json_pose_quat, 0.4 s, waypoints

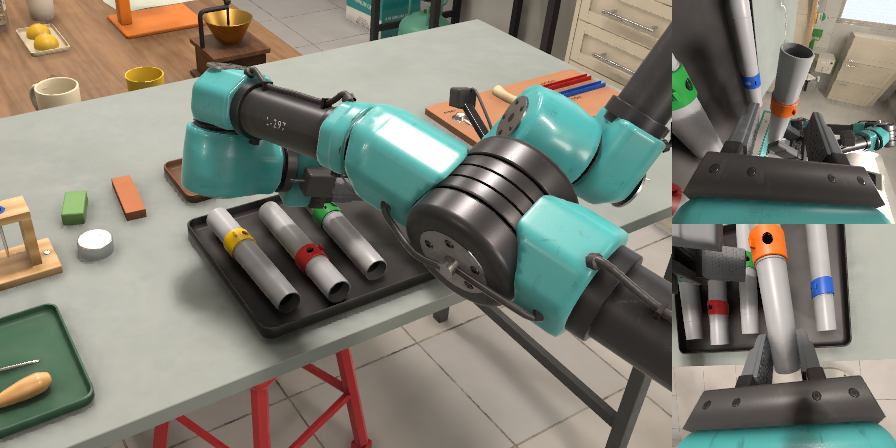R 619 -25 102, 59 -15 -79, -32 -95 -6, 31. L 741 -21 117, -51 -83 -24, -19 -16 97, 56. Camera 275 678 616, 48 -66 -57, -80 -60 2
{"right": {"position": [0.619, -0.025, 0.102], "rotation": [0.024, 0.933, -0.163, 0.320], "gripper": 0.031}, "left": {"position": [0.741, -0.021, 0.117], "rotation": [0.599, 0.749, -0.243, -0.148], "gripper": 0.056}}

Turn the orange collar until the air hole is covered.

{"right": {"position": [0.618, -0.024, 0.105], "rotation": [0.021, 0.931, -0.164, 0.325], "gripper": 0.000}, "left": {"position": [0.721, -0.053, 0.112], "rotation": [0.597, 0.750, -0.246, -0.144]}}
